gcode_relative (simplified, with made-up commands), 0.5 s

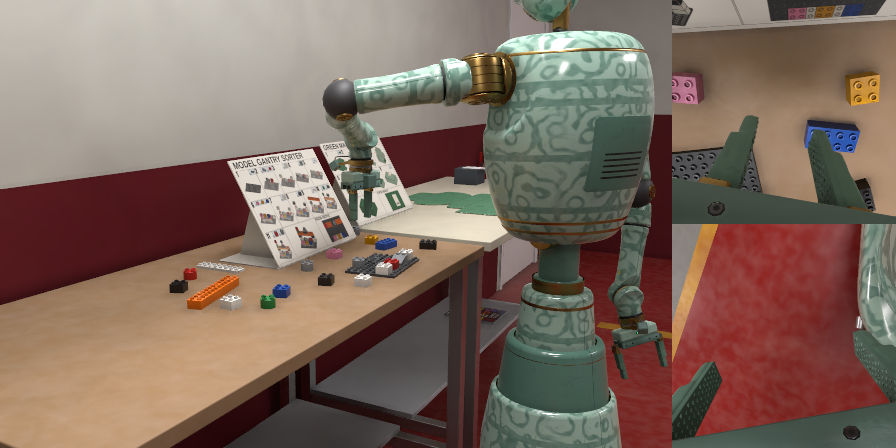R -33 -310 538, -26 -14 -96, 30 93 -21, 110. L 409 337 961, -1 1 -100, 29 -96 -1, 43. Base. Camera -1233 1296 1301, 87 -46 -19, -47 -88 -1

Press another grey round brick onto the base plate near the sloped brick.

M100 (base) 21.3 33.5 -9.1
